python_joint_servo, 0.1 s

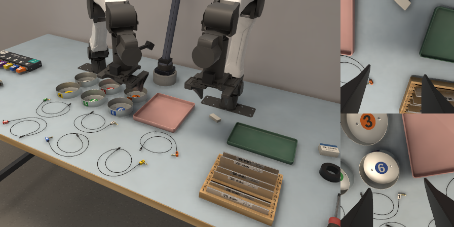R joints 50 37 57 90 90 50, 279 13 914, -6 -6 -100, 1 100 -6, 75. L joints 2 -8 108 77 92 2, 262 296 938, 5 3 -100, -1 100 3, 75. Camera 997 488 1378, -76 -34 -56, -44 90 4
right.servo_j([0.868, 0.650, 1.003, 1.571, 1.565, 0.876])
right.gripper.move(0.075)
left.servo_j([0.037, -0.144, 1.885, 1.351, 1.600, 0.041])
left.gripper.move(0.075)

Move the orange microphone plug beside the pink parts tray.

right.servo_j([0.840, 0.650, 1.002, 1.571, 1.565, 0.876])
left.servo_j([0.038, -0.109, 1.867, 1.349, 1.600, 0.054])
left.gripper.move(0.056)
